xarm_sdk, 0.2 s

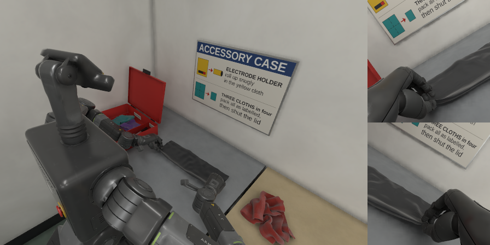R 440 -227 838, 42 21 -89, 90 7 44, 1, tips 13 37 124, 21 51 125, 4 55 125, -12 55 122, -29 57 110. L 438 149 836, 42 -19 -89, -90 6 -44, 3, tips 15 -38 124, 21 -57 126, 4 -56 125, -12 -55 122, -28 -57 109. Base. Camera -89 -469 1559, 64 53 -55, 67 -74 5
right.set_servo_cartesian([439.6, -226.9, 838.3, 153.8, -9.1, 98.8])
right.set_gripper_position(8)
right.move_thumb(13.2, 37.2, 124.5)
right.move_index(20.9, 51.0, 125.3)
right.move_middle(4.1, 55.4, 125.0)
right.move_ring(-12.5, 54.9, 121.7)
right.move_little(-28.5, 57.0, 109.5)
left.set_servo_cartesian([438.0, 149.1, 835.8, -153.9, -8.5, -98.1])
left.set_gripper_position(29)
left.move_thumb(14.8, -38.3, 124.4)
left.move_index(21.1, -57.4, 126.2)
left.move_middle(3.9, -55.9, 125.0)
left.move_ring(-12.5, -55.1, 121.8)
left.move_little(-27.9, -56.7, 109.0)
base.move(0.0, 0.0, 0.0)

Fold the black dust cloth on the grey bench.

right.set_servo_cartesian([438.6, -226.8, 841.1, 153.7, -9.1, 98.8])
right.set_gripper_position(107)
right.move_thumb(16.5, 34.5, 124.5)
right.move_index(21.2, 62.3, 125.4)
right.move_middle(4.2, 59.5, 125.4)
right.move_ring(-12.5, 59.0, 121.8)
right.move_little(-28.0, 61.0, 109.5)
left.set_servo_cartesian([437.1, 148.6, 838.8, -153.9, -8.5, -98.1])
left.set_gripper_position(128)
left.move_thumb(15.5, -33.8, 124.2)
left.move_index(20.7, -60.3, 124.8)
left.move_middle(3.9, -60.3, 125.5)
left.move_ring(-12.5, -60.5, 121.8)
left.move_little(-28.0, -61.5, 109.1)
base.move(0.2, 0.1, 0.0)
